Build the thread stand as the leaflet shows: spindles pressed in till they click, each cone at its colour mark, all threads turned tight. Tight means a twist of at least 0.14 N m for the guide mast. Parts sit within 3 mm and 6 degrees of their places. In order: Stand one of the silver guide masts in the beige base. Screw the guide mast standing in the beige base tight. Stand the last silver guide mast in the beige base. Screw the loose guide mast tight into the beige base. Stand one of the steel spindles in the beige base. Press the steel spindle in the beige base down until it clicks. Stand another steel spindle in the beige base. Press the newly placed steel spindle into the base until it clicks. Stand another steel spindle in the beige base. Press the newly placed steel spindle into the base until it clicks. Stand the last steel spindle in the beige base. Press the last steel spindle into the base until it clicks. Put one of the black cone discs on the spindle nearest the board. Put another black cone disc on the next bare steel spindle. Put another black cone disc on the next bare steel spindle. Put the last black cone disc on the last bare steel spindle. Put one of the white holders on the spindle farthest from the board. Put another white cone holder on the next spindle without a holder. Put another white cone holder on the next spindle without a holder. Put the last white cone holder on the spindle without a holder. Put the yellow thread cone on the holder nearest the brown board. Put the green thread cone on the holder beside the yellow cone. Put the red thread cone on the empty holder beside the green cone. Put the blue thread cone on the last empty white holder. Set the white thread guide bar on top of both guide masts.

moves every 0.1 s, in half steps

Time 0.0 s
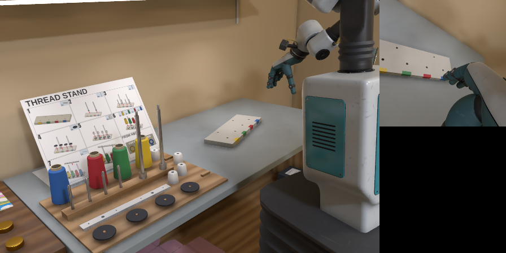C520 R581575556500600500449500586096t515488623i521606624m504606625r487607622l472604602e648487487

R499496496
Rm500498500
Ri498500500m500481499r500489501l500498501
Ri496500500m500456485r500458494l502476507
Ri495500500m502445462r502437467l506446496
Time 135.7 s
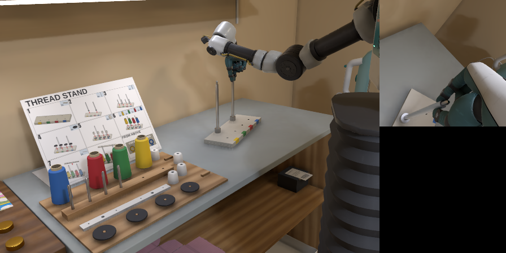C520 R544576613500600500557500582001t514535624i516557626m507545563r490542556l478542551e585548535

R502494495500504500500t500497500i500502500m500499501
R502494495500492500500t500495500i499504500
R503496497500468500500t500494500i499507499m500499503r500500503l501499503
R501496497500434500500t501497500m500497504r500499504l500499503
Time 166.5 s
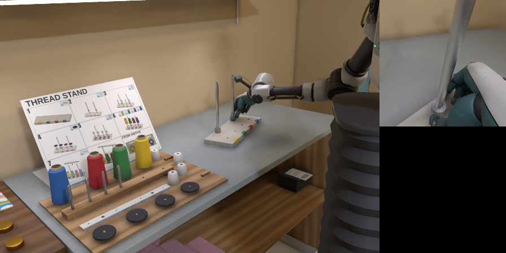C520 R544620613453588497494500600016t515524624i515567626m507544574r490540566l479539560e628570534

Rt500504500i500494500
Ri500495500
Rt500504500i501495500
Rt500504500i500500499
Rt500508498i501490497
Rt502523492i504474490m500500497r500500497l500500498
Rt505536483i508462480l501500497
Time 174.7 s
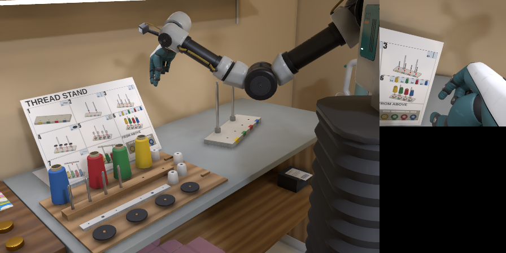C520 R462561540478597490461500592012t515528624i516566626m506543574r490540566l479539560e548554496

B520524578
B520523577
B519521572
B516518564
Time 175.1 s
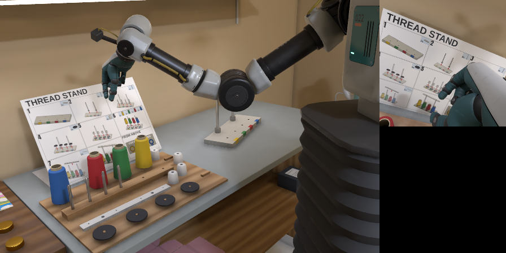C520 R434561496480597486442500582012t515528624i516566626m506543574r490540566l479539560e527554473

B514515553
B511512540
B507508526
B503503512
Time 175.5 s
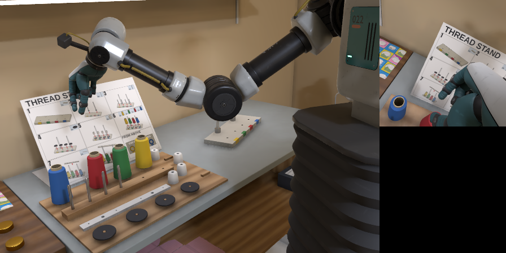C520 R422561469482597484433500574012t515528624i516566626m506543574r490540566l479539560e518555458

hold
hold
hold
hold
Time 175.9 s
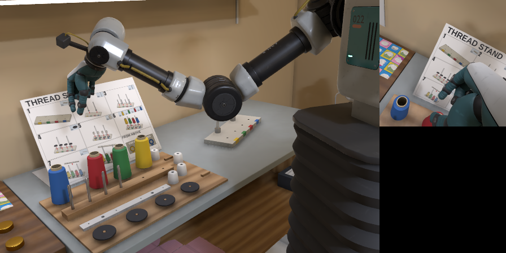C520 R422561469482597483432500574012t515528624i516566626m506543574r490540566l479539560e517554457

hold
hold
hold
hold
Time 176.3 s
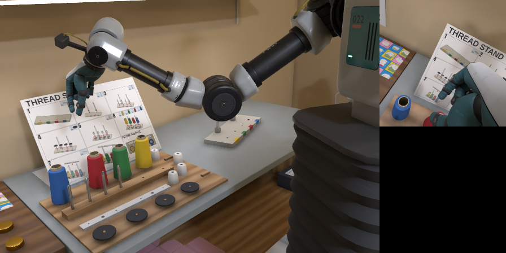C520 R422561468482597483432500574012t515528624i516566626m506543574r490540566l479539560e517554457

R504496500
hold
hold
R501504497e499506503
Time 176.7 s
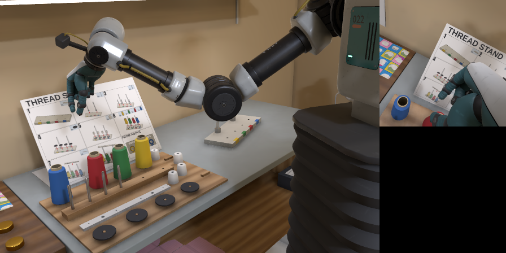C520 R422561469482597483432500574012t515528624i516566626m506543574r490540566l479539560e517554457

R501518497e499520503
R504536499e499538503
R504550499e501550502
R502552499e501552502
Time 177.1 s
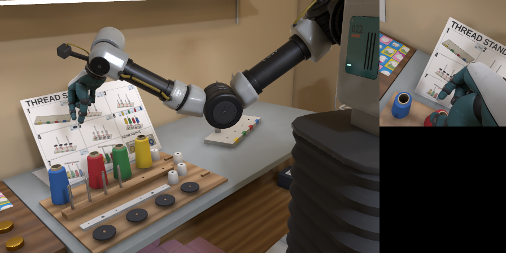C520 R422568469482597483432500574012t515528624i516566626m506543574r490540566l479539560e518561457

R502546499e499548503
R504540499e497546503
R504536499e496546501
R503540497e496548501
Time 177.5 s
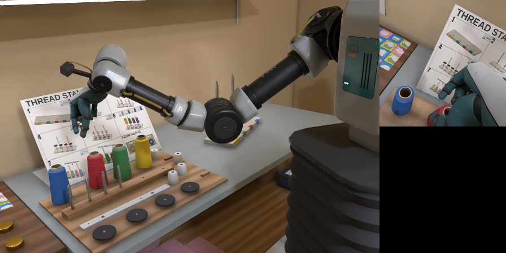C520 R422578469482597483432500574012t515528624i516566626m506543574r490540566l479539560e518571457

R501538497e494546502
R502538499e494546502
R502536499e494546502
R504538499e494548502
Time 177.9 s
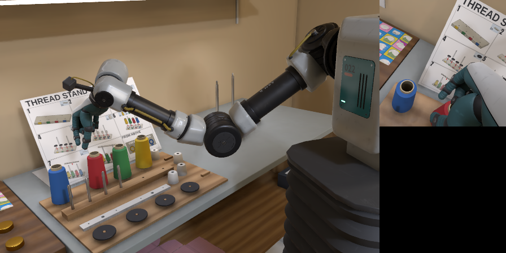C520 R422586469482597483432500574012t515528624i516566626m506543574r490540566l479539560e517580457

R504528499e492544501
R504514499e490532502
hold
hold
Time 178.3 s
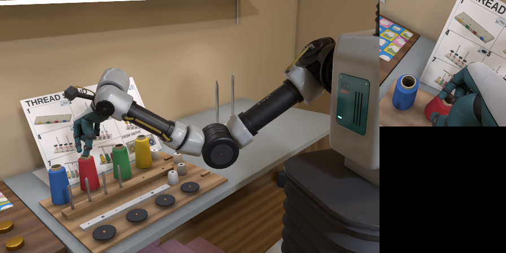C520 R422591469482597483432500574012t515528624i516566626m506543574r490540566l479539560e515587457

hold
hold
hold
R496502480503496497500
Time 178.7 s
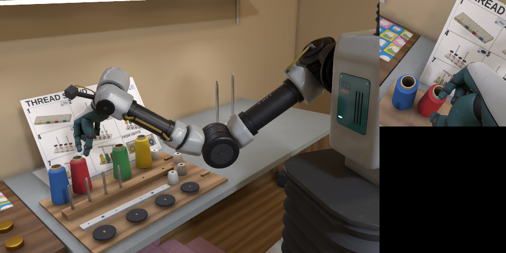C520 R422590469482597483432500574012t515528624i516566626m506543574r490540566l479539560e516587457

R490504459508490493500
R483508427514484486500
R481514407521480481500
R484516403521480483500
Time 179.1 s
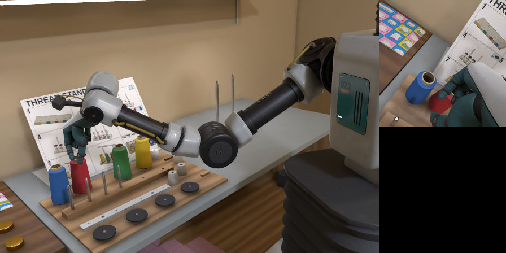C520 R419593457492599490426501567012t515528624i516566626m506543574r490540566l479539560e513581447

R489518416518482486500
R493518445512488491500
R498516467507492495500
hold
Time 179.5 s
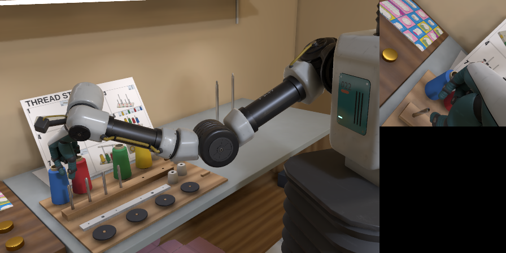C520 R417597445500600499420500560012t515528624i516566626m506543574r490540566l479539560e512577438

R502502493
hold
hold
hold
R504512499
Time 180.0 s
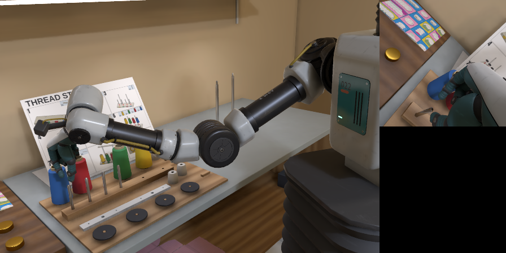C520 R417597444500600500420500559012t515528624i516566626m506543574r490540566l479539560e512577438

R504528500
R506544500
R504546499t500502500i500499500
R504538499t500506499i500495499m500500499r500500499l500500499
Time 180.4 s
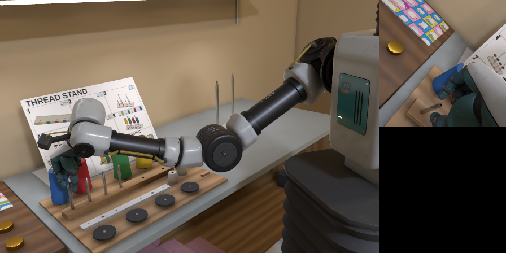C520 R417606445500600500420500559011t515528624i516565626m506543574r490540566l479539560e514580438

R502526499t500501500i500499500m500501500
R502510499t500504499i500496499m500500499
Rt500499500i500501500m500500501
Rt500503499i500497499m500500499
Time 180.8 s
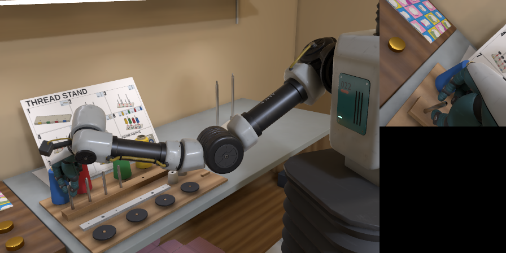C520 R417609445500600500420500559007t515531624i516563625m506544574r490540566l478539559e515581439

Rt500502501i500497501m500500501r500500501
Rt500503501i500498501
Rt500503501i500497501
Rt500505500i501494500
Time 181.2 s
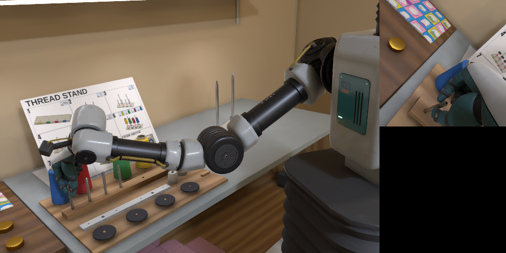C520 R417609445500600500420500559003t515534625i516560626m506544575r490540566l478539559e515581439

Rt500506500i501493500
Rt500506500i501493500
Rt500503498i500495498m500500499r500500499
Rt500507497i501491496m500500497r500500498l501500499
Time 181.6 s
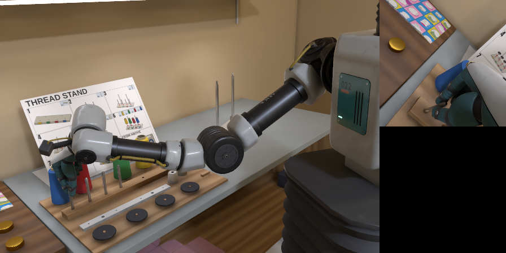C520 R417608445500600500420500559000t515535625i516554626m506544574r490540566l478539559e515581439

Rt501510496i501492496r500500497l501500497
Ri501496498m500500497r500500497
Rt501508497i500498498m500500497r500500497l500500497
Rt501506498m500500497r500500497
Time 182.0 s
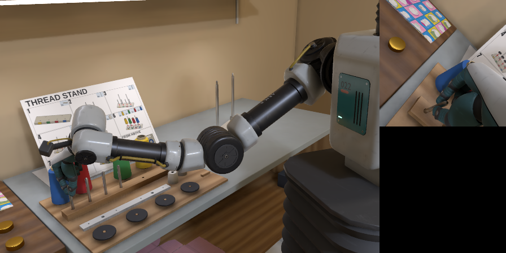C520 R417609445500600500420500559000t515538624i516556626m506544570r490540562l479539556e515581439

Rt501504499i501495498m500500497r500501498l500501498
Rl500501499
hold
hold
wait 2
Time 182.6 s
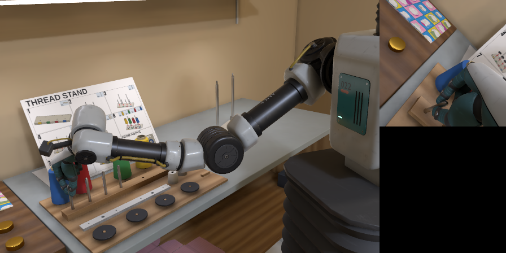C520 R417609445500600500420500559000t516537624i516556626m506544568r491541561l479540554e515581439

R504482499
R504468499
R503450501
R503440507502500499500
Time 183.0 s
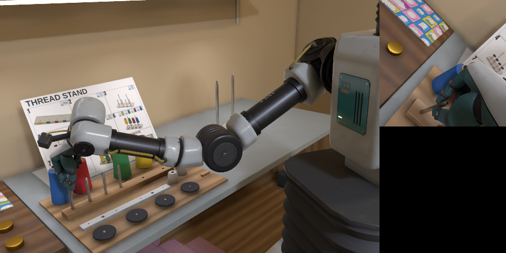C520 R417603445500600500420500559000t516537624i516556626m506544568r491541561l479540554e514580438

R506426526
R510422548500498500500
R514422570
R518426585499496498500
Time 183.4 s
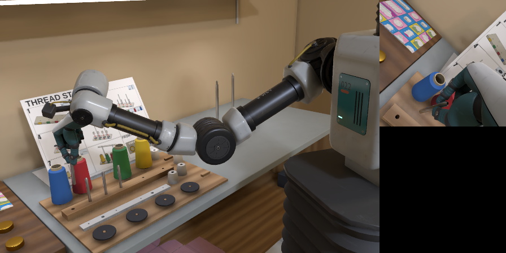C520 R419589455500600500419500559000t516537624i516556626m506544568r491541561l479540554e511577443

R524432594
R527440597
R530450598500498500500
R532454599
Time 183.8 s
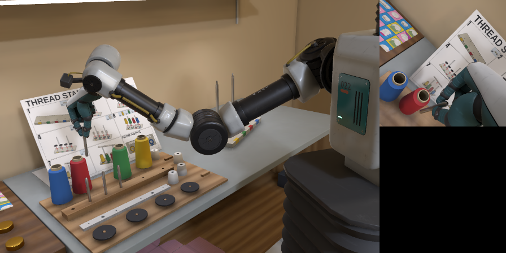C520 R423579472500600499418500557000t516537624i516556626m506544568r491541561l479540554e509576456

R534464588
R532472578
R528482560502500499500
R525486548
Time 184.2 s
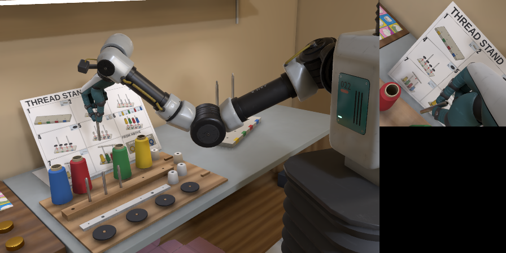C520 R429574488500600500418500557000t516537624i516556626m506544568r491541561l479540554e510577469

R519490531
R512492521
R507494508
R505496502
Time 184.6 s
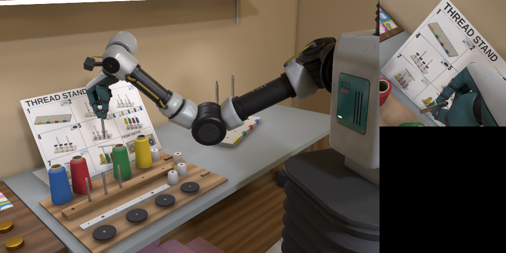C520 R431573493500600500418500557000t516537624i516556626m506544568r491541561l479540554e511577474

hold
hold
B499501497
B498502487
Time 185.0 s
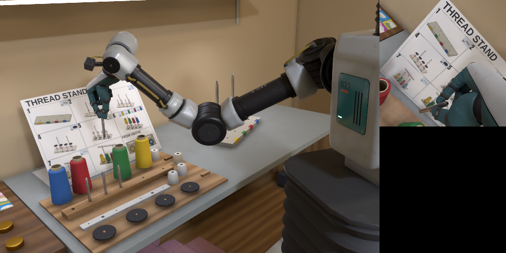C520 R432573494501600500418500557000t516537624i516556626m506544568r491541561l479540554e511577474

B496504472
B493507457
B491510444
B490511434
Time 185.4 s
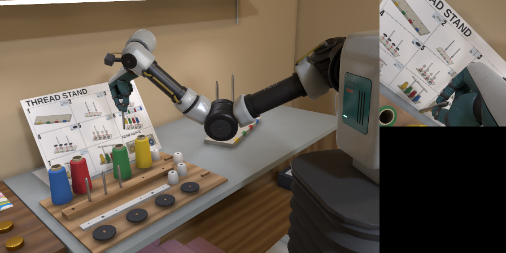C520 R447573513501600500426500568000t516537624i516556626m506544568r491541561l479540554e521577482

B489512427
B488513423
B488513422
B489513425
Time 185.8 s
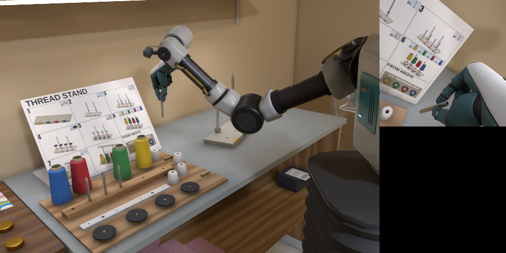C520 R477573539500600500443500582000t516537624i516556626m506544568r491541561l479540554e542577492

B489512430
B491510440
B492508451
B495506466
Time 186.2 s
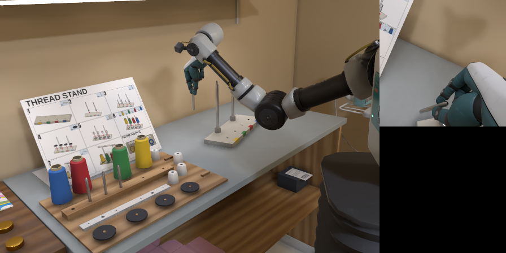C520 R502573554500600500456500590000t516537624i516556626m506544568r491541561l479540554e561577498

B497503481
hold
hold
hold
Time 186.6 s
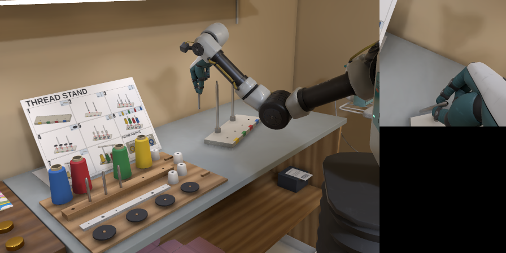C520 R505573556500600500458500591000t516537624i516556626m506544568r491541561l479540554e564577498

hold
hold
hold
hold
hold
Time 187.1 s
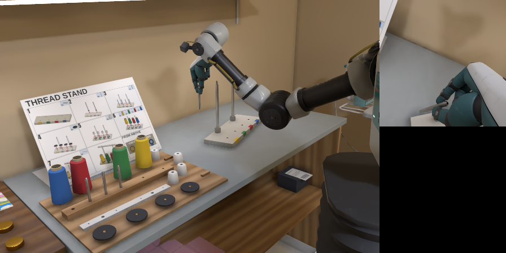C520 R506573555500600500458500591000t516537624i516556626m506544568r491541561l479540554e564577498

R513494501
R528490506
R549486515
R561486525
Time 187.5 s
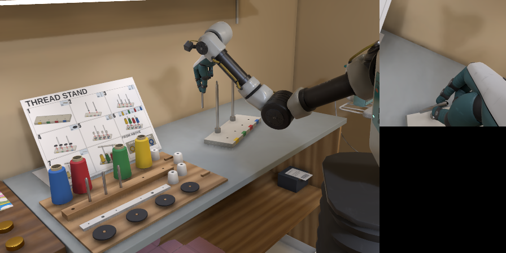C520 R510572557500600500458500591000t516537624i516556626m506544568r491541561l479540554e568578501

R577490539
R587496548
R592502559
R587508563
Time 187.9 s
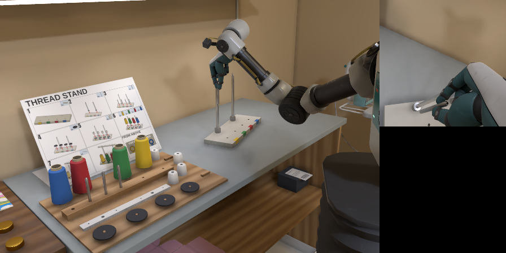C520 R526572567501600500458500591000t516537624i516556626m506544568r491541561l479540554e587578514

R583516569
R580524574
R575530578501502502500t500506498
R570534580t500507498i501494498r499501499
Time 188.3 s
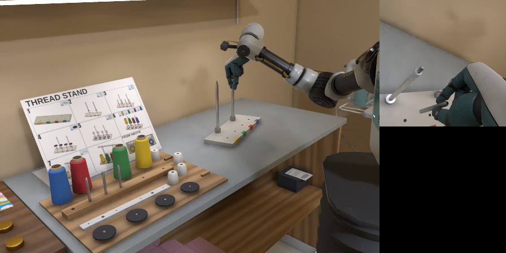C520 R542577581501600500458500591000t516537624i516556626m506544568r491541561l479540554e614569526

R565540584t500508498i501493498m500500499r499501498l500500499
R559544585i501492497m500501498l500501498
R552548585500502500500t500509497i501491497m500500497r500501498
R546550579t501509497m500500497r500501498l500501498
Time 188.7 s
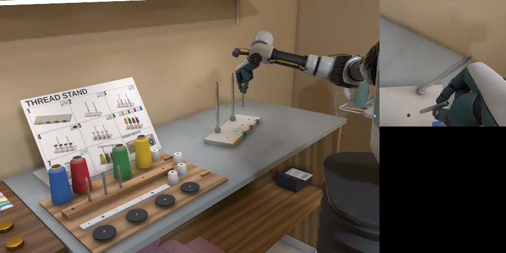C520 R552585596500600500459500591000t515538624i516556626m506544566r490542559l478541553e627557529

R538550569m500500497r500501498
R532544560m500501498r500501498
R524538546
R517532534503502501500
